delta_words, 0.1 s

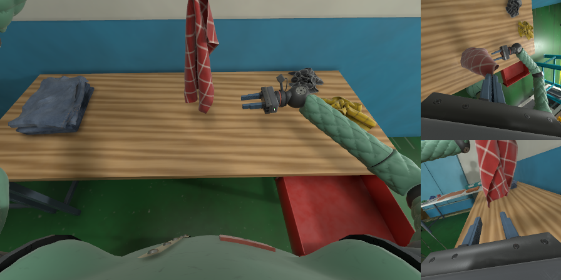R 140 505 545, -99 12 -1, -1 2 100, 41. L -51 119 590, 42 91 0, 79 -36 -49, 2. Base. Head 0 54. Camera 1498, 0 82 58, 100 0 0

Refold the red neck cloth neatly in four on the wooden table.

R left 41 down 17 near 9 tipaway 1 tipleft 4 close 5 L right 0 close 2 B500500500 E501500
